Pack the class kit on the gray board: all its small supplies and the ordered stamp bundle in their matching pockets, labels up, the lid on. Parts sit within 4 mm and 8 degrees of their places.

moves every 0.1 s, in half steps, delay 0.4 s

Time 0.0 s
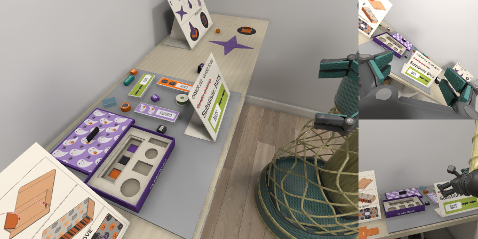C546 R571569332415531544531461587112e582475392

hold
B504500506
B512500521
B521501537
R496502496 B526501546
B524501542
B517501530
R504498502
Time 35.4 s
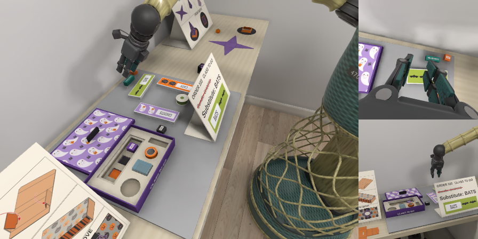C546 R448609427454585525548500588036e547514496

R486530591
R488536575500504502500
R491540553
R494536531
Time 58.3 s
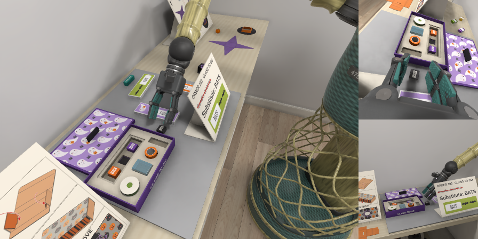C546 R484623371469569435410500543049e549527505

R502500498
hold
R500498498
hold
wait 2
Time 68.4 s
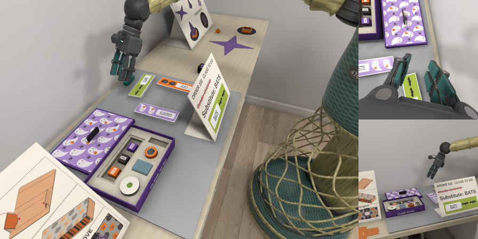C546 R444610418467588465428500569044e554541516

R491538551506476497500
R496536532504486499500
R498524512502494500500
R499514504
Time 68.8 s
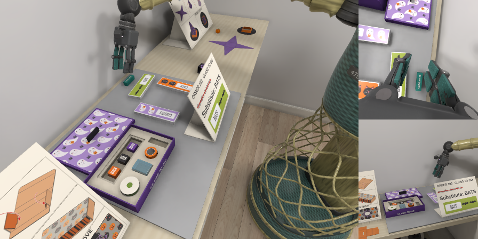C546 R442614435478590463414500550044e556546519

R500506498
hold
R502500498
hold
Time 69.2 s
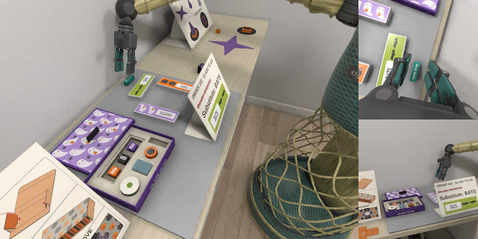C546 R440622445486592463407500536044e555550519

hold
hold
R500512498
R500526498502502500489
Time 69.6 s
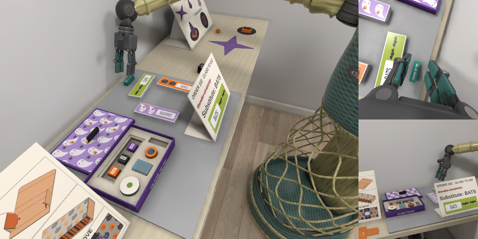C546 R440623445486592463407500536044e555550519

R500534500
R500530500500500500490
R502522500
R502514498
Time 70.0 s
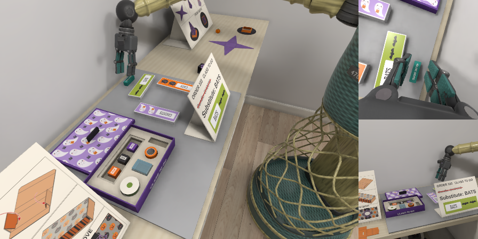C546 R440624445486592463407500536044e555550518

hold
hold
R500498498500500500472
hold
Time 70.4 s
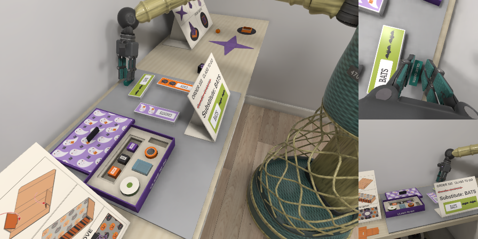C546 R440632445486592464407500537028e554553518

hold
hold
hold
hold
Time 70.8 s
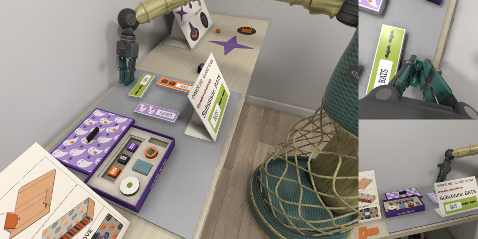C546 R440632445486592464407500537019e554553518

R500496500
R500490500
R503478496500502500500
R505464493500504500500
R508448485500506500500e507484507
R511434475500512500500
R518428460500518500500
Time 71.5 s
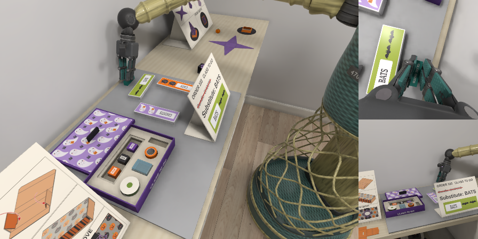C546 R440631445486592464407500537018e554553518

R523428447500524500500
R529436437500530498500
R532446432500534498500
R532458428500534500500
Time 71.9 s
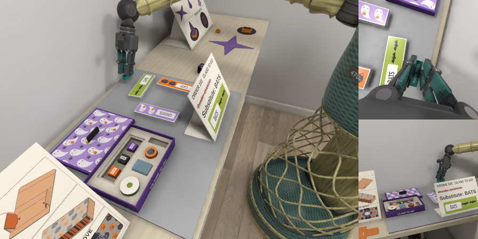C546 R441621442483592465409500543018e556548519

R532464428500534500500
R532472428500536500500e487468476
R532478426500536500500e482470469
R532484428500536498500e481468465
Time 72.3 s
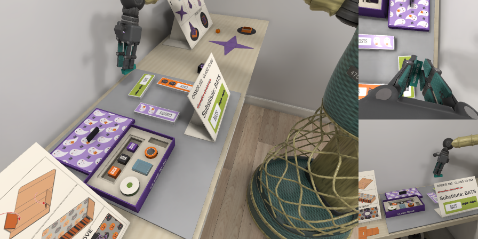C546 R447607429476592469421500562018e557539519

R534486426498536500500e477468459
R534490426500536500500e476470454
R534492428500536500500
R532496428500536498500
